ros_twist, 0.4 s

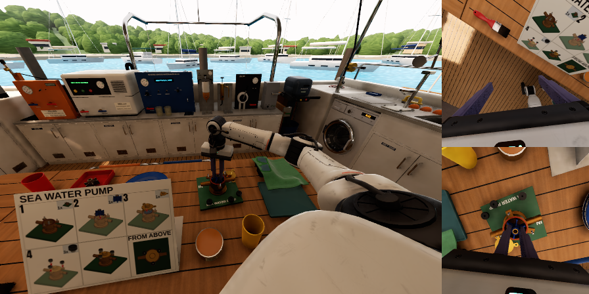R 498 -423 104, 0 0 -100, 89 46 0, 23. L 469 260 310, 0 0 -100, 0 -100 0, 128. Base. Head -46 33. Camera 132 -64 595, 58 -61 -54, -72 -69 0

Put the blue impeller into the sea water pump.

right_twist: {linear: {x: 0.000, y: -0.001, z: -0.025}, angular: {x: 0.00, y: 0.00, z: 0.00}}
right_gripper: {position: 0.037}
left_twist: {linear: {x: 0.000, y: 0.000, z: 0.000}, angular: {x: 0.00, y: 0.00, z: 0.00}}
left_gripper: {position: 0.128}
cmd_vel: {linear: {x: 0.000, y: 0.000}, angular: {z: 0.000}}
head: {pan: 0.00, tilt: 0.00}
